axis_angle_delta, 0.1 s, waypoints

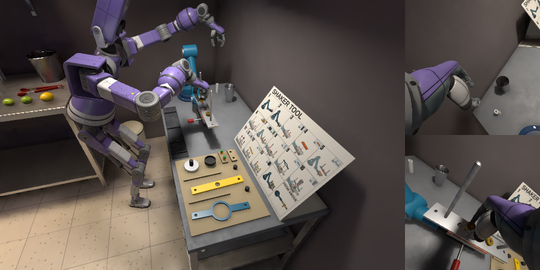R 539 -42 204, -1 0 -100, 97 25 -1, 10, tips 15 30 124, 15 65 125, 7 44 63, -10 43 56. L 645 372 362, 0 0 -100, -98 18 0, 20, tips 16 -22 124, 15 -72 126, 6 -43 74, -10 -40 66. Base. Camera 557 -1034 796, -1 76 -65, 100 1 -1

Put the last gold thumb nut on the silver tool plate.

right position: 0.7 2.6 -1.2; rotation: 0.76 -0.64 0.12 0.6; gripper: 0.0; thumb: 0.1 1.0 -0.3; index: 0.1 -1.1 -0.3; middle: 0.0 0.0 0.0; ring: 0.0 -0.1 0.0
left position: 0.0 0.0 -0.1; rotation: 0.10 0.13 0.99 0.5; gripper: 2.0; thumb: 0.0 0.0 0.0; index: 0.0 0.0 0.0; middle: 0.0 0.0 -0.1; ring: 0.0 0.0 0.0
base: 0.0 0.0 0.0
